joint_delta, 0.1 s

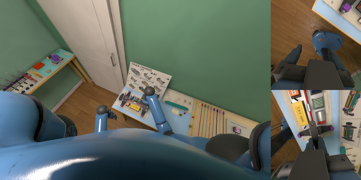R joints -26 2 105 0 -107 -42, 408 -57 953, 0 0 -100, 93 -38 0, 19. L joints 11 -29 122 0 -93 -11, 255 250 904, 0 0 -100, 0 -100 0, 94. Torso joints 818. Base. Camera 96 7 1727, 49 5 -87, 11 -99 0

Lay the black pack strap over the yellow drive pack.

R419531456503512572481 L501500500500500499500 B500500500
